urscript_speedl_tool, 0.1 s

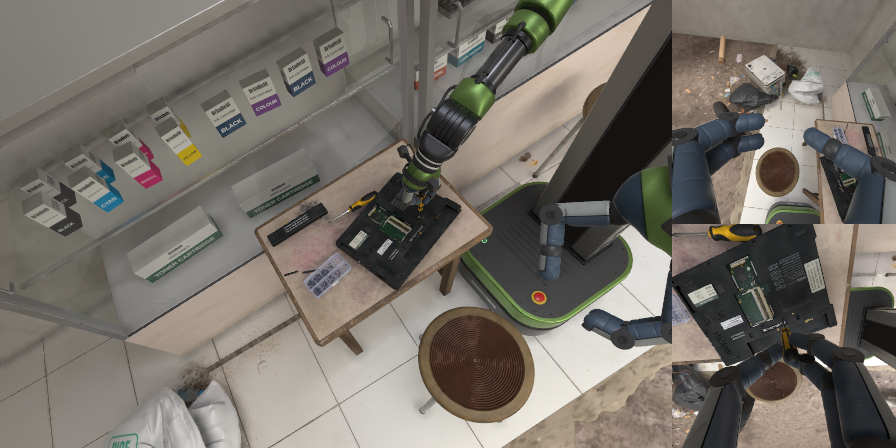R 62 794 474, 0 100 7, 84 -4 55, 0, tips 0 -8 144, 12 14 146, -12 6 147. L 148 373 96, -65 64 -40, -52 -1 85, 38, tips 0 28 129, 12 -27 130, -12 -27 130. Camera 1608, -16 87 46, 98 18 0

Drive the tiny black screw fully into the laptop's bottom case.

speedl(in_tool([0.006, -0.006, 0.007, 0.00, 0.00, 0.00]), a=5) # right
rq_move(255) # right
set_thumb([0.000, 0.000, 0.000]) # right
set_index([0.000, 0.000, 0.000]) # right
set_middle([0.000, 0.000, 0.000]) # right
speedl(in_tool([0.000, 0.000, 0.000, 0.00, 0.00, 0.00]), a=5) # left
rq_move(180) # left
set_thumb([0.000, 0.000, 0.000]) # left
set_index([0.000, 0.000, 0.000]) # left
set_middle([0.000, 0.000, 0.000]) # left
